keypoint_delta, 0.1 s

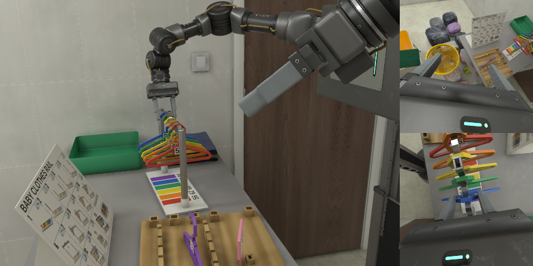R -133 351 1335, 12 92 -38, -95 -1 -32, 49. L 78 93 451, -69 64 33, 42 0 91, 110. Base. Camera 1472, -1 30 95, 100 3 0

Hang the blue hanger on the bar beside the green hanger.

R500500500523501508476500492 L500500500 B500500500
